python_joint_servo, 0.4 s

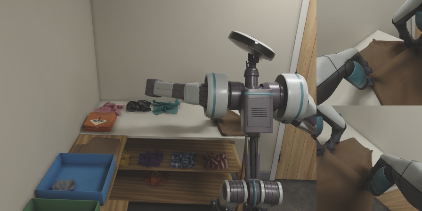R joints 54 43 -43 127 25 -83 45, 624 -127 846, 3 0 -100, 98 18 3, 3, tips 22 37 153, 30 59 154, 7 63 156. L joints 102 45 -100 127 30 -77 89, 612 70 846, 3 -1 -100, -100 6 -3, 1, tips 23 -39 153, 31 -60 154, 8 -60 154. Torso joints 447. Base. Camera -1354 394 1815, 91 6 -41, 6 -100 0
right.servo_j([0.947, 0.743, -0.748, 2.217, 0.435, -1.447, 0.791])
right.gripper.move(0.003)
right.move_thumb(0.022, 0.037, 0.153)
right.move_index(0.030, 0.059, 0.154)
right.move_middle(0.007, 0.063, 0.156)
left.servo_j([1.780, 0.794, -1.751, 2.224, 0.518, -1.335, 1.561])
left.gripper.move(0.001)
left.move_thumb(0.023, -0.039, 0.153)
left.move_index(0.031, -0.060, 0.154)
left.move_middle(0.008, -0.060, 0.154)
torso.move(0.447)
base.move(0.000, 0.000, 0.000)

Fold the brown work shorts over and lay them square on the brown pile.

right.servo_j([1.009, 0.736, -0.712, 2.272, 0.482, -1.540, 0.795])
right.gripper.move(0.000)
right.move_thumb(0.025, 0.071, 0.141)
right.move_index(0.028, 0.039, 0.144)
right.move_middle(0.007, 0.050, 0.149)
left.servo_j([1.855, 0.813, -1.718, 2.278, 0.591, -1.377, 1.534])
left.gripper.move(0.000)
left.move_thumb(0.025, -0.073, 0.140)
left.move_index(0.029, -0.040, 0.145)
left.move_middle(0.007, -0.050, 0.149)
torso.move(0.445)
